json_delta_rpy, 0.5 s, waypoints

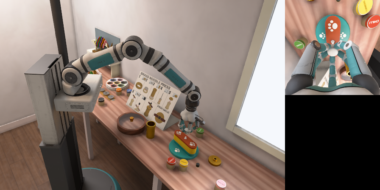R 709 -54 158, 0 0 -100, -94 35 0, 27, tips 0 -20 147, 20 -7 146, 13 18 146, -13 17 146, -19 -7 147. Base. Camera 427 -1064 1004, 0 85 -52, 100 2 4

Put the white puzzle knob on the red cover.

{"arm": {"position": {"x": 0.2, "y": -0.4, "z": -35.5}, "rotation": {"roll": -0.1, "pitch": 0.4, "yaw": -0.1}, "grip": 0.08, "thumb": {"thumb_x": 0.0, "thumb_y": 11.4, "thumb_z": -6.3}, "index": {"index_x": -15.4, "index_y": 5.2, "index_z": -8.7}, "middle": {"middle_x": -8.8, "middle_y": -13.5, "middle_z": -8.4}, "ring": {"ring_x": 8.6, "ring_y": -11.6, "ring_z": -7.0}, "little": {"little_x": 15.2, "little_y": 5.1, "little_z": -8.9}}, "base": {"forward": -0.4, "left": 0.4, "turn_left": 0.0}}
